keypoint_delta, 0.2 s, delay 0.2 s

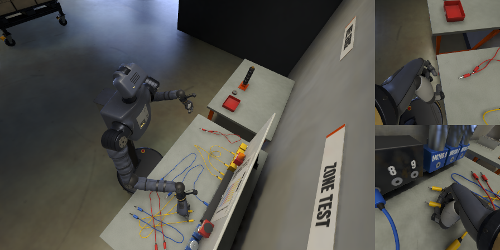R 155 1315 186, 40 91 -5, -11 -1 -99, 2, tips 18 34 105, 19 57 107, 6 44 73, -10 40 65, -21 39 59. L 164 1172 942, 30 78 -54, -36 -44 -83, 14, tips 17 -26 106, 17 -67 108, 7 -44 74, -10 -40 66, -21 -39 60. Base. Camera 1311, 9 82 57, 99 -11 0

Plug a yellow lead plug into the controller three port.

R500500500500501495501501504t500504499i501495498m500500496r500500496l501500496 L500500500502502503498498496t500500500i500500500m500500500r500500499l500500500
